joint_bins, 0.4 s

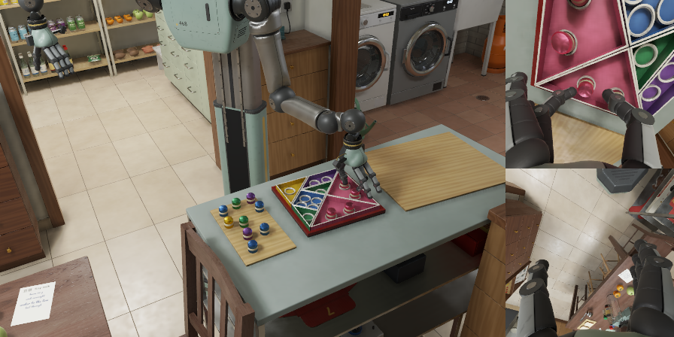R joints -29 135 26 108 -66 33 46, 490 -377 1253, 0 0 -100, 0 100 0, 126, tips 0 -75 145, 23 74 147, 0 74 147, -23 74 147. L joints -3 7 59 97 35 -100 -24, 212 635 888, 1 5 -100, -35 -94 -5, 39, tips 0 29 145, 23 -93 137, 0 -28 147, -23 -93 136. Torso joints 907. Base. Camera 1507 1041 1817, -72 -44 -54, -49 87 -6

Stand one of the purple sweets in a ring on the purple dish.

128 128 128 128 128 128 128 255 128 128 128 128 128 128 128 128 128 128 128 128 103 120 69 165 150 116 185 85 128 128 128 128 125 126 128 128 128 128 125 126 129 128 128 128
